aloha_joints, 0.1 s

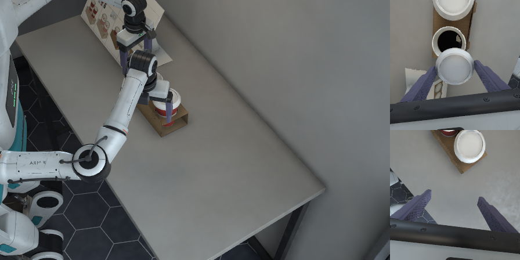R joints 92 12 -70 74 -93 101 -9, 524 -11 201, 6 14 -99, 94 -33 1, 116. L joints 100 44 -90 88 97 -97 -5, 510 252 160, 0 0 -100, -76 -65 0, 95. Torso joints 315. Base. Camera 437 -1041 1428, 14 61 -78, 99 -16 5
[1.745, 0.773, -1.579, 1.533, 1.692, -1.691, -0.091, 0.74, 1.605, 0.206, -1.230, 1.285, -1.622, 1.765, -0.157, 0.91, 0.315, 0.000, 0.000, 0.000]

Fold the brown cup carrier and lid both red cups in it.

[1.730, 0.690, -1.578, 1.435, 1.680, -1.683, -0.108, 0.62, 1.605, 0.206, -1.230, 1.285, -1.622, 1.765, -0.157, 0.91, 0.315, 0.000, 0.000, 0.000]
